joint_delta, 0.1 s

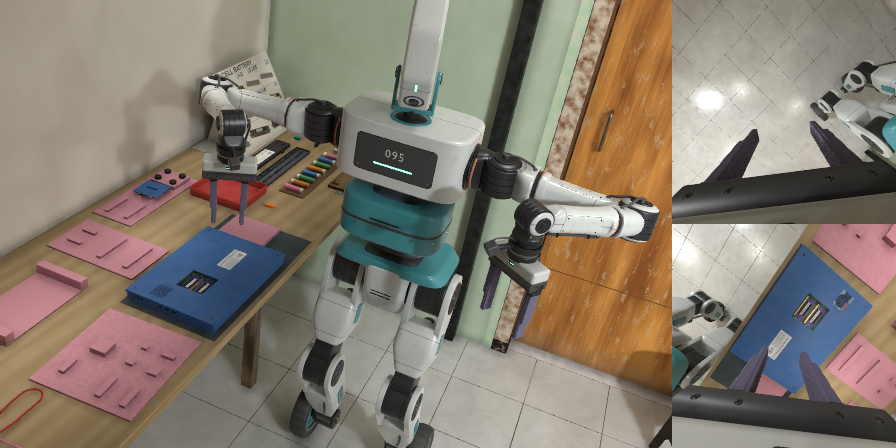R joints 85 88 -74 133 -83 98 15, 305 -355 174, 0 0 -100, 49 -87 0, 57. L joints 83 89 -72 132 -82 98 10, 306 356 174, 0 -1 -100, -57 -82 1, 94. Torso joints 361. Base. Camera 1602 451 1094, -80 -32 -51, -43 90 12

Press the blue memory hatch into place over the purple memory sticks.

R500502500500501500499500 L499498500500500500497500 B500500455
